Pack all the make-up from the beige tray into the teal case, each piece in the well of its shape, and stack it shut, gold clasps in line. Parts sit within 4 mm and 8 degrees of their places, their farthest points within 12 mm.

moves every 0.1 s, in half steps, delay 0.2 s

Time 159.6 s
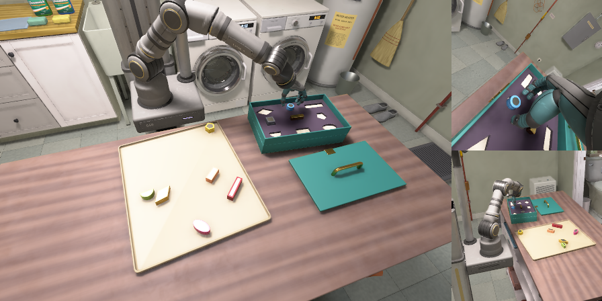C549 R562631419501600504598499521055t513506605i520574606m506573606e465559430

R421488390498520500500
R420494388499522502500
R420496388500522500500
R420498388500522500500
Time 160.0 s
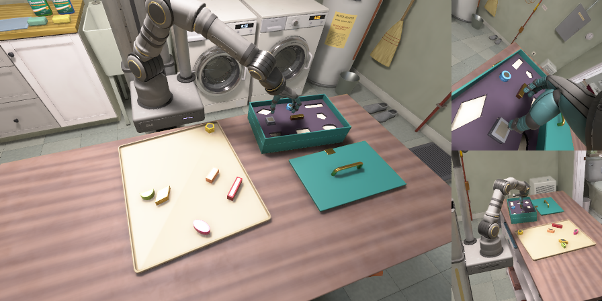C549 R548628399501600503600499509061t513503604i520576606m506576605e457555427

R420500386498522500500
R420504388499520502500e477496483
R420506388499520502500e483500482
R420508388498520500500
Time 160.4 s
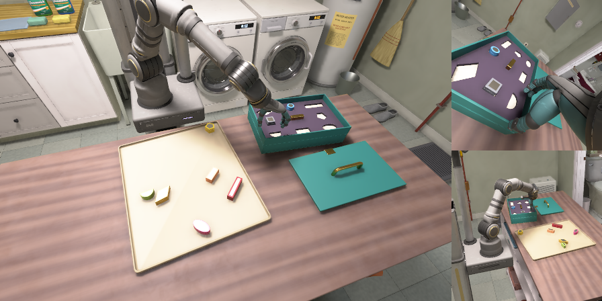C549 R537628383501600503600499498061t513502604i520576606m506576605e452554424

R420508388498522500500
R420510388498522500500
R420512388498522500500
R420514388500522500500
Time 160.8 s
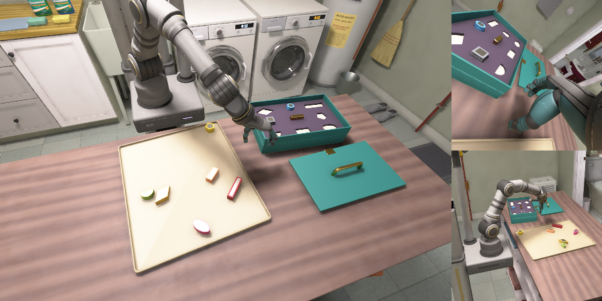C549 R524630365501600502599499486061t513502604i520576606m506576605e449555420

R420514388500520500500
R421516390498520500500
R421518390498520500500
R421520390498522500500
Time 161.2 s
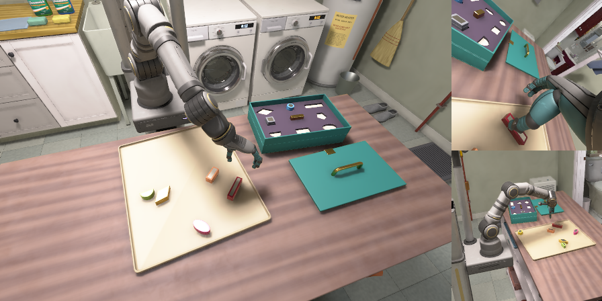C549 R511632347501600502597499475061t513502604i520576606m506576605e447558413

R421522390498522500500
R423524392499522502500
R424526393499522502500
R429526400498520500500
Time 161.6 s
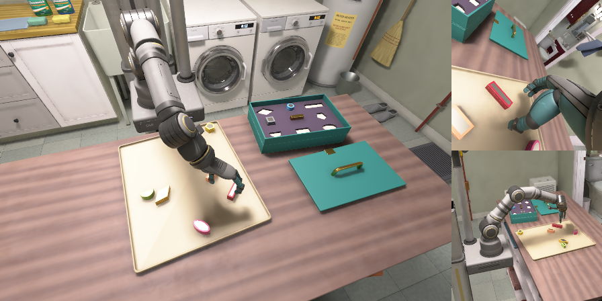C549 R498636329501600501593500463061t513502604i520576606m506576605e445565404

R436526411498518500500
R449522430498514500500
R465516451
R481510474
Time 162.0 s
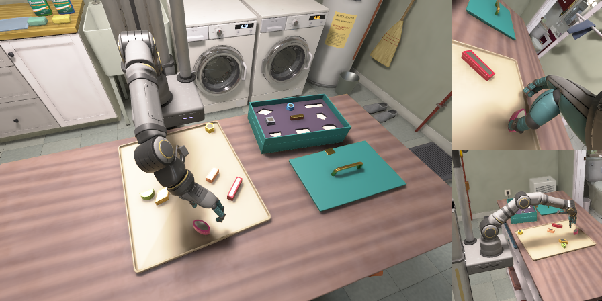C549 R487640313500600501588500453061t513502604i520576606m506576605e443574396

R491504488500502500500
R497500497
hold
hold
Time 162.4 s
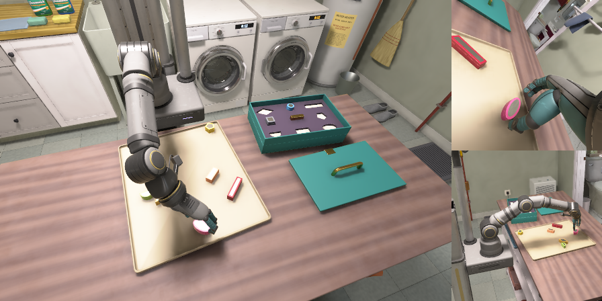C549 R484641310500600501587500452061t513502604i520576606m506576605e442577394

hold
hold
R500500502
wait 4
R500508500
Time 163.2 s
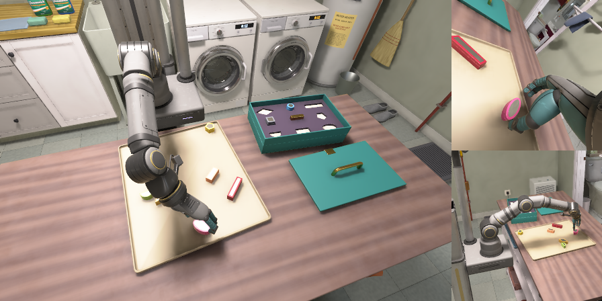C549 R485641310500600500587500452061t513502604i520576606m506576605e442577394

R500518502
R500530502
R500536502t500503500i500499500m500497500
R500532500t500506500i500497500m500495500
R500526500m500495500
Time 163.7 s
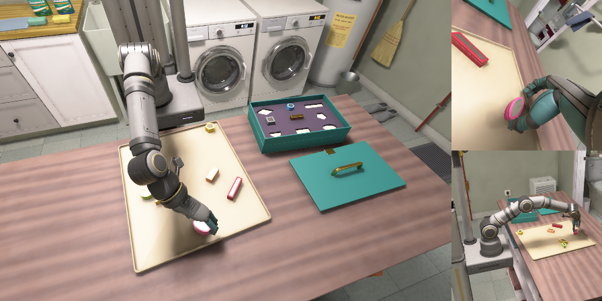C549 R485646310500600501587500452060t513503604i520576606m506576605e443578394

R498516500t500505500i500497500m500495500
R498510500t500505500i500497500m500495500
Ri500497500m500495500
Rt500499500i500497500m500499500
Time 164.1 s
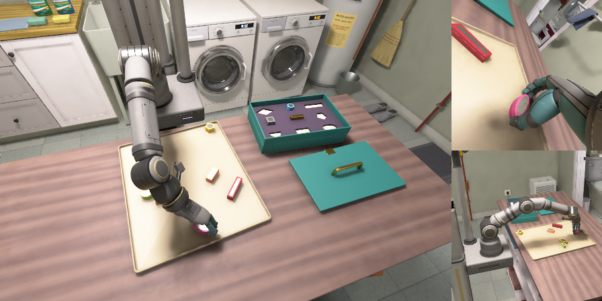C549 R485649310500600500587500452049t513509604i520572606m505569606e442579393

Rt500499500i500496500
hold
Ri500496500
Rt500506500i499499499m500497499
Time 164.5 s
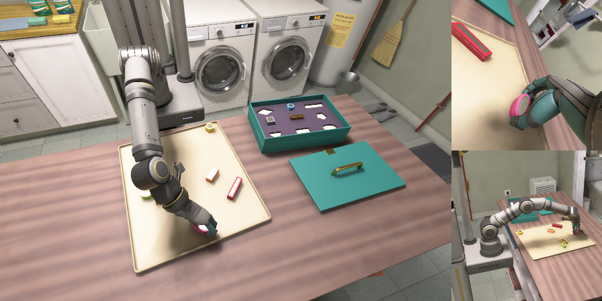C549 R485649310500600500587500452048t513508604i521569606m505569606e442579393

R503496505t500511499i499497499m500495498
R508492516t501516498i499495499m500493498
R521482536500494500500t501514499m500494499
R533472556500488500500t501514498i499493500m500492499
R546462577500480500500e513442544
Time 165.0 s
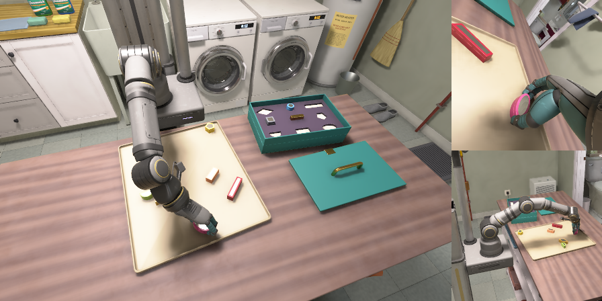C549 R486649312500600501587500452045t513511604i520569605m505568605e443577394

R556456593500472500500
R563452604500468500500
R566452607500466500500
R567452609500464500500
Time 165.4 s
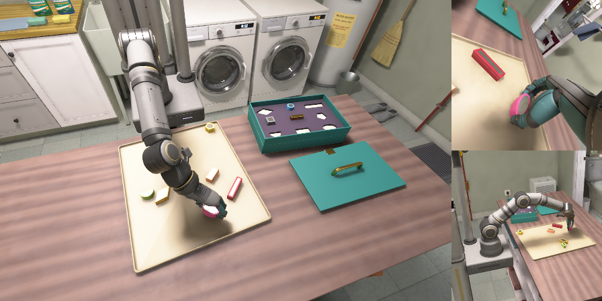C549 R495642326500600500593500464044t513511604i520568605m505567605e445567402

R565456609502464500500
R567458611502464500500
R567460611502464500500
R567460611500464500500
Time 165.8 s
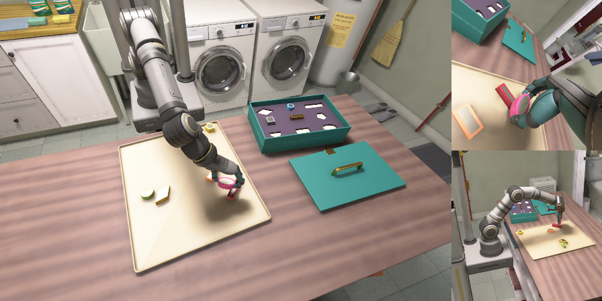C549 R505635342500600500598500481044t513511604i520568606m505567605e445560410

R568464613500464500500
R564468608500466500500
R561476602502468500500
R550484584502472500500
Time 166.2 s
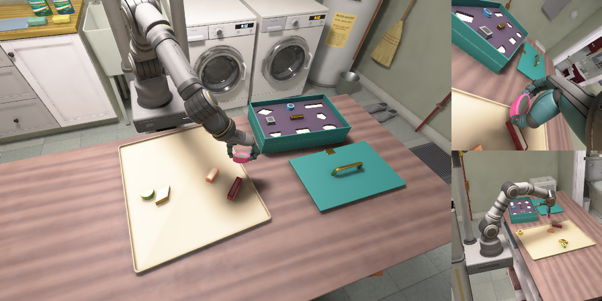C549 R516629361500600499600500502044t513511604i520568606m505567605e447555417

R539490564502478500500
R525494541
hold
R504498507500498500500
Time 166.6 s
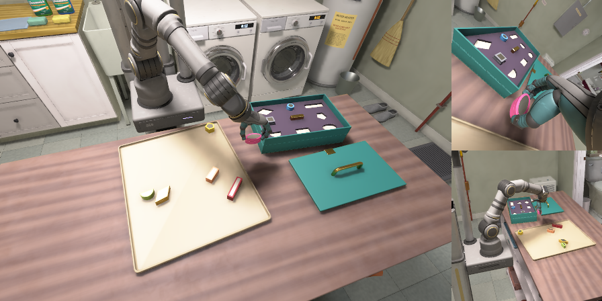C549 R525627374500600500599500517044t513511604i520568606m505567605e448554420

hold
hold
hold
hold
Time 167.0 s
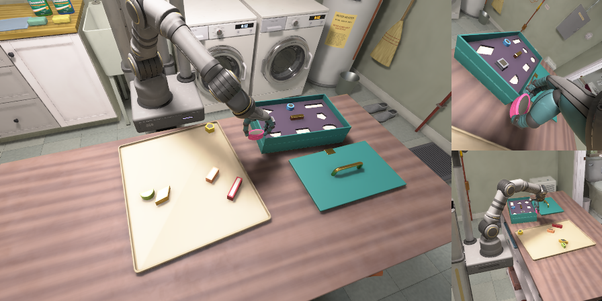C549 R526627376500600500598500519044t513511604i520568606m505567605e448554420

hold
R497500497
Rt500514498
hold
R498498499
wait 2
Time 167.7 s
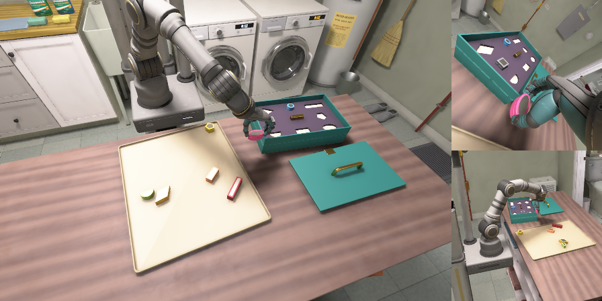C549 R526627376500600500598500519044t513511604i520568606m505567605e448554420

B500503500
B500511500
B500524500
B500537500
B500548500
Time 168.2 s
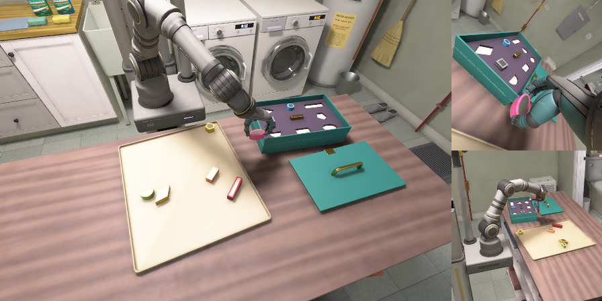C549 R529626377500600500598500519044t513511604i520568606m505567605e452554422

B499557500
R500500500 B499564501
B499569501
B500570500
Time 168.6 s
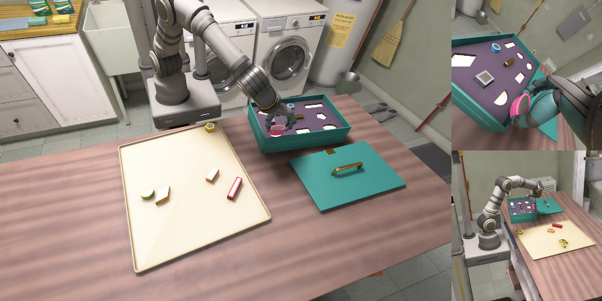C549 R554626385500600500598500519044t513511604i520568606m505567605e473554428

B500569500
B500566500
B500560500
B500552500
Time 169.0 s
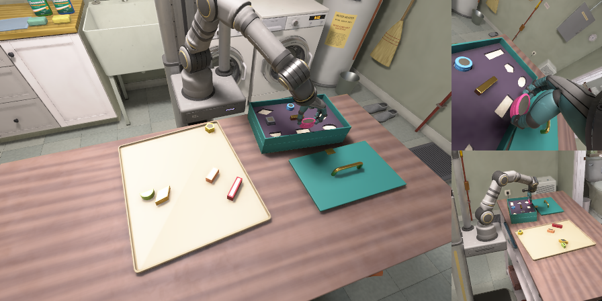C549 R577627392500600500598500519044t513511604i520568606m505567605e499554436

B500541500
B499529500
B500516500
hold
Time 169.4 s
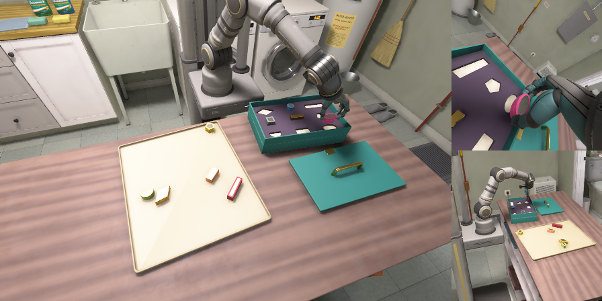C549 R594627397500600500598500519044t513511604i520568606m505567605e516554442

hold
hold
hold
hold
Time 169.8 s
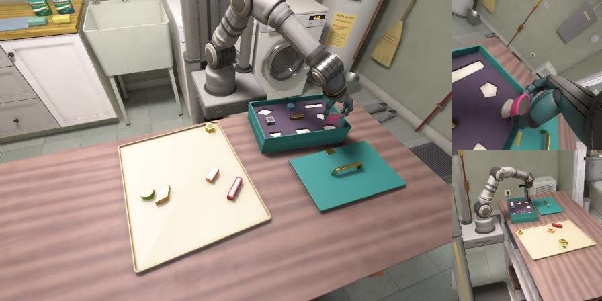C549 R595626398500600500598500519044t513511604i520568606m505567605e518554442

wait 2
R504506501502504500500
R509512502502508501500
R509526504502508501500
R507534502
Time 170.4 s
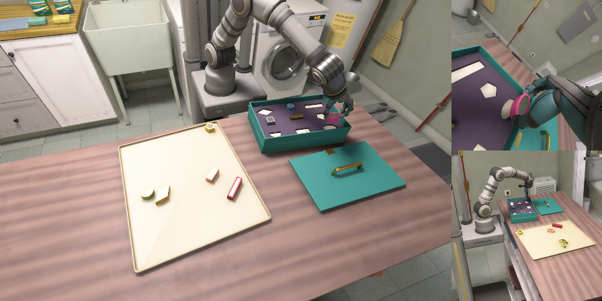C549 R596627398500600500598500518044t513511604i520568606m505567605e518554442

R502532501
R500522500500502500500
hold
R498506499
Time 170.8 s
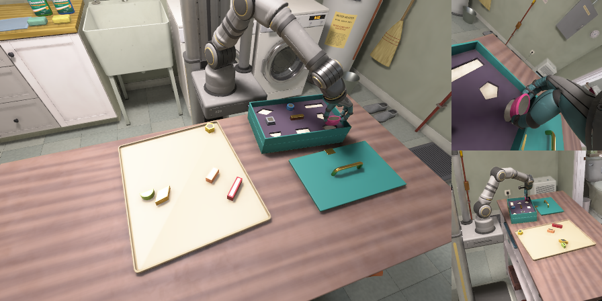C549 R597632398499600501599501515044t513511604i520568606m505567605e519555441

R498504499
R498506499
R500510500
R500516500
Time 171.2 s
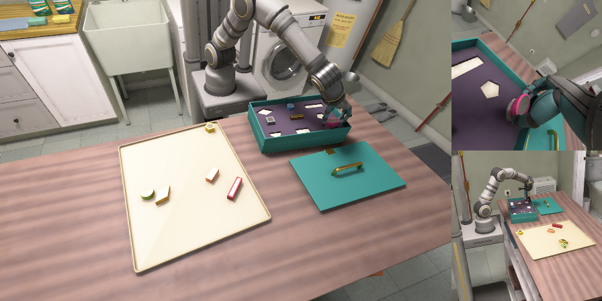C549 R597633398499600501599501514044t513511604i520568606m505567605e519556440

R500520500
R498520499
R498514499
hold
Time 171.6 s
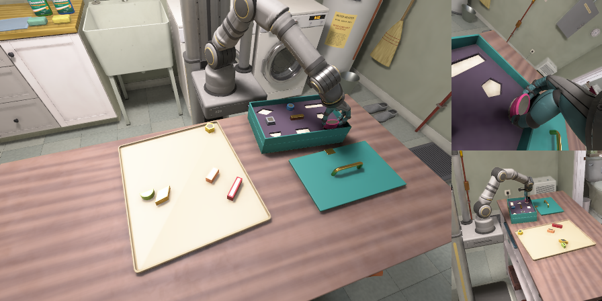C549 R597636398499600501599501514044t513511604i520568606m505567605e520556439

hold
hold
Rt500511499i500495499m500494499
R498498499t500504500i500498500m500498500
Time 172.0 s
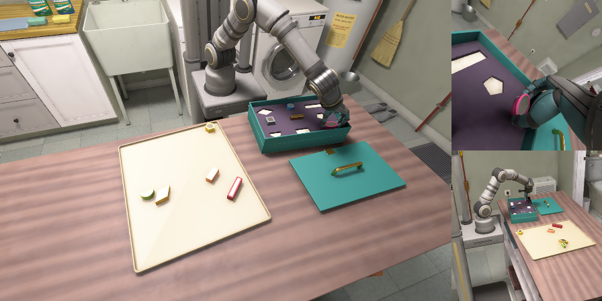C549 R597638398499600501599501514044t513511604i520568606m505567605e520557439

Rt500499500i500501500m500501500
Rt500499500i500502500m500501500
Rt500498500i500502500m500502500
Rt500498500i500503500m500502500
Rt500497500i499504500m500504500
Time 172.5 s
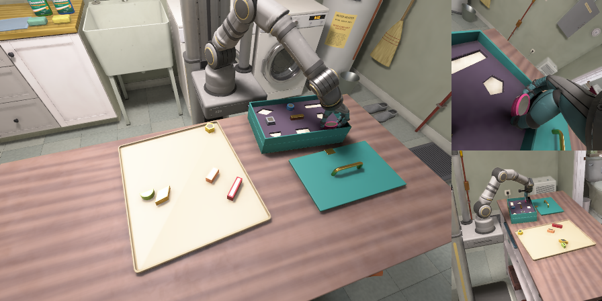C549 R597638398499600501599501514048t512509604i521570605m505569605e520557439

Rt500497500i499502500
R498492500
R498478499t500499500
R490460494t500507500i500495500m500494500
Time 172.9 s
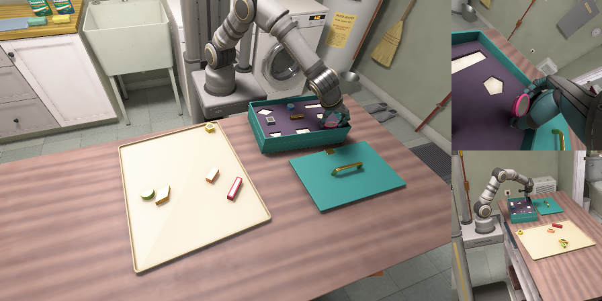C549 R597637398499600501599501514055t512506604i520573605m505573605e520557439

R477444483500502500500t500512500i500489500m500488500
R452442467500508500500i500489500
R423452449500514502500t500504500i500498500m500498500
R401468436499518504500i500498500m500498500
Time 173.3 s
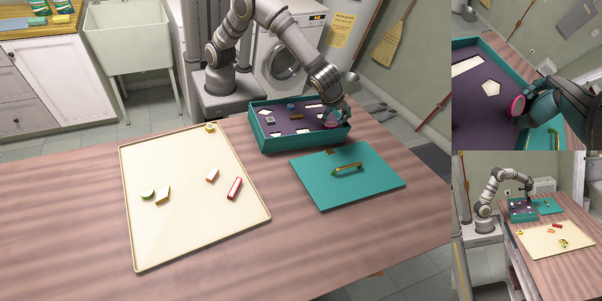C549 R595631397499600501599501514039t512513605i520566606m505565605e518554441

R391484428499520504500
R388498425499522504500t501505499i500495499m500496499
R386508424501522504500t500502500i500498500m500499500
R386512424501522504500t500503500i500498500m500498500
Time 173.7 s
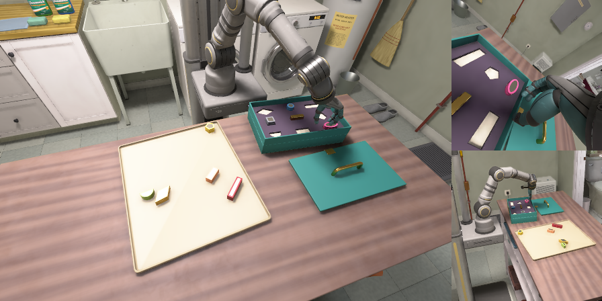C549 R580626387497600501600503504034t513515605i520562605m505562605e511552442

R386516424501522504500t500500501i500501500m500501500
R386520426499522504500
R386522426499522504500m500501500
R388524425499522504500t500500499
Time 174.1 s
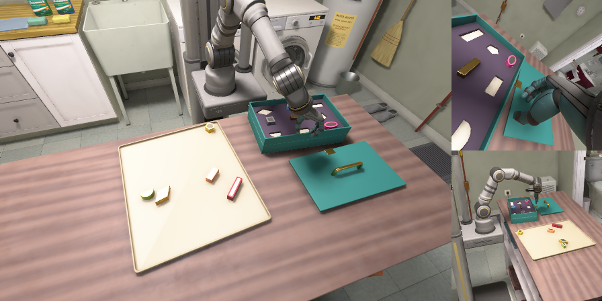C549 R561628375496600502599504491030t513518605i520561605m505560605e507552440

R388524423499522504500
R388528425501522504500i500499500
R388528425501522504500
R388528425501522504500e482532455
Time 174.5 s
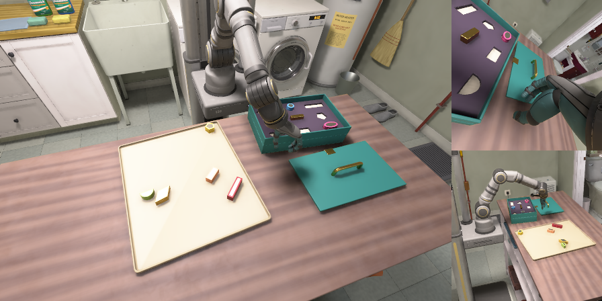C549 R542632362494600502597507479030t513518604i520561605m505561605e503555434

R388528425499522504500
R393528428499522504500
R401526434499520504500
R416520445500516502500
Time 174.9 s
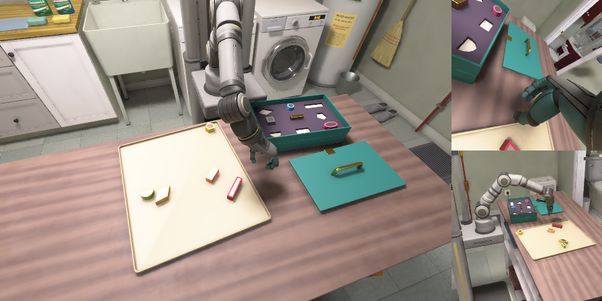C549 R524637350492600504594509467030t513518604i520560605m505561605e500561426

R436516458500512502500
R460510473
R480504486
R492500494498502500500
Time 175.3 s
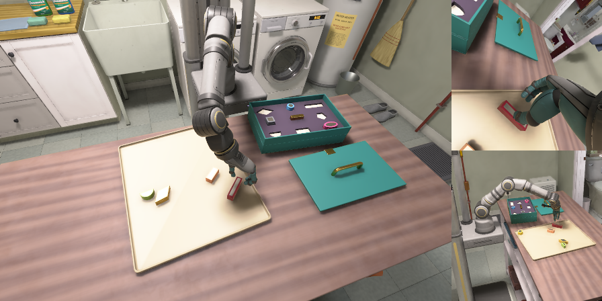C549 R510640341491599505590510458030t513518604i520560605m505561605e496567421

hold
hold
R500500500
R500502502
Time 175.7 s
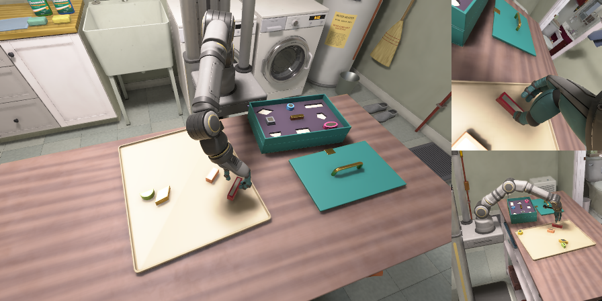C549 R509641340491599504590510457030t513518604i520560605m505561605e496567420

R500510502
R502518501502502500500
R502532501
R500540500t500502500i500498500m500497500
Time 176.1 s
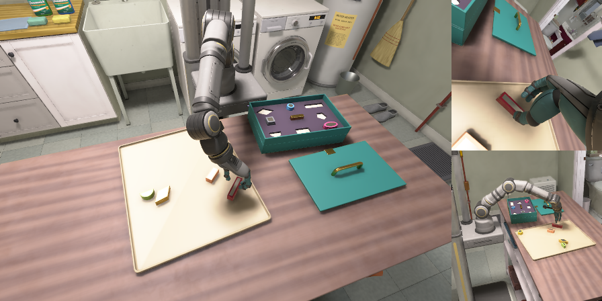C549 R509643340491599505590510457030t513518604i520560605m505561605e496567420

R500538500t500504500i500496500m500495500
R498530500i500496500m500495500
R500518500t500503500i500496500m500495500
R498510500t500503500i500496500m500495500
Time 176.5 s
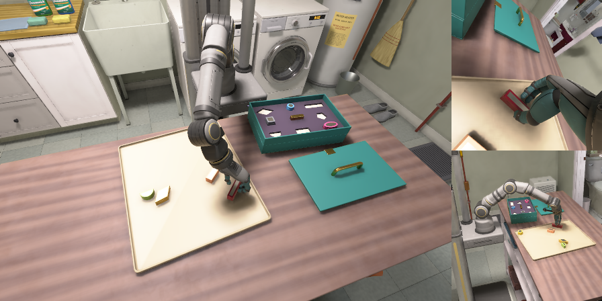C549 R509648340491599505589510456023t513521604i520557605m505557605e496569419

Ri500496500m500495500
Rt500503500i500496500m500495500
Rt500498500i500496500m500501500
R500500500t500501500i501500500m500499499
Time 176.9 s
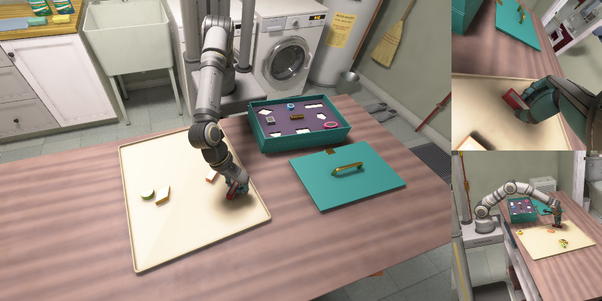C549 R509649340491599505589510456017t513523604i520553605m505552606e495570418

Rt500506498i500499499m500497498
Rt501512497i499497499m500494498
Rt501514496i499495498m500493497
Rt501512497i499494498
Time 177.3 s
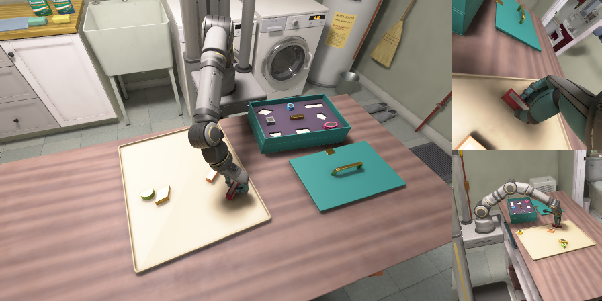C549 R509649340491599505589510456015t513524604i520552605m505551605e495570418

R500500500
Rt501512497m499493498
hold
hold
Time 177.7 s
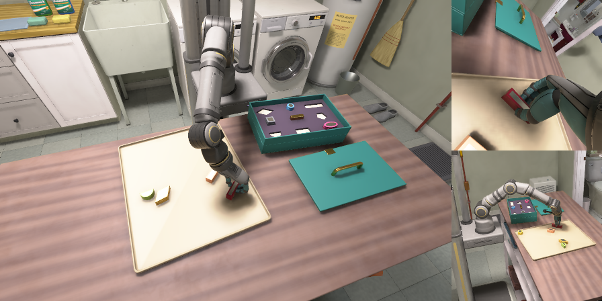C549 R509649341491599505589510456015t513524604i520552605m505551605e496570418

R500486502
R503468505500502500500
R515442517500508500500
R529424532500514500500
R551418553500520500500
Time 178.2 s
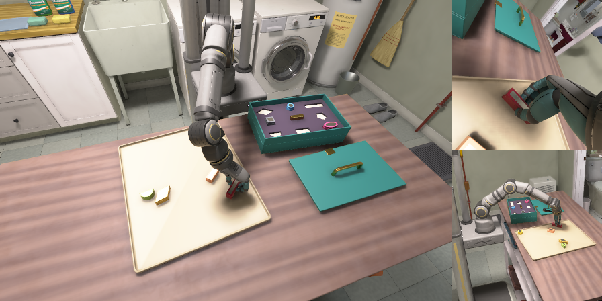C549 R510646341491599505589510455014t513524604i520552605m505551605e496567420

R568422574500524500500
R582436589500528500500
R588448595500530500500
R591462601502530500500
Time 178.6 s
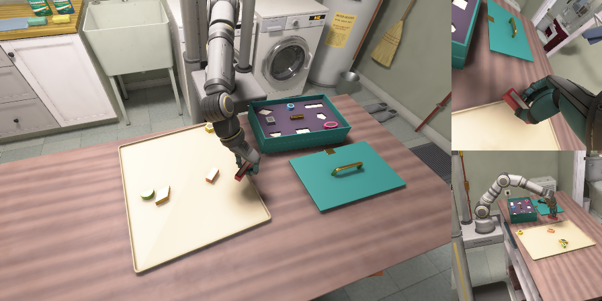C549 R519633352492599506582510444014t513524604i520552605m505551605e500555434

R591470601502530500500
R592478603502528500500
R594484602500528500500
R594490602500530500500
